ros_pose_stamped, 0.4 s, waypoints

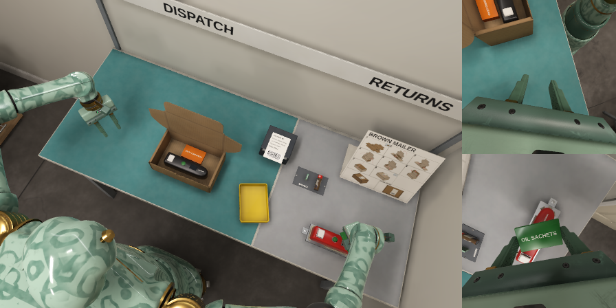R 457 -652 117, 14 -16 -98, -76 -65 0, 83. L 484 289 154, -19 -34 -92, -87 49 0, 42. Base. Camera 152 -273 1235, 36 11 -93, 39 -92 5
right_pose: {position: {x: 0.4574, y: -0.6523, z: 0.1166}, orientation: {x: 0.904, y: -0.415, z: 0.096, w: 0.044}}
right_gripper: {position: 0.0830}
left_pose: {position: {x: 0.4843, y: 0.2886, z: 0.1542}, orientation: {x: 0.494, y: -0.846, z: 0.102, w: 0.173}}
left_gripper: {position: 0.0424}
base: {forward: 0.0000, left: 0.0000, turn_left: 0.000}

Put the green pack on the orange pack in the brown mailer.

right_pose: {position: {x: 0.4579, y: -0.6527, z: 0.1155}, orientation: {x: 0.903, y: -0.417, z: 0.094, w: 0.043}}
right_gripper: {position: 0.0776}
left_pose: {position: {x: 0.4846, y: 0.2878, z: 0.1546}, orientation: {x: 0.494, y: -0.846, z: 0.101, w: 0.172}}
base: {forward: 0.0007, left: 0.0047, turn_left: -0.021}
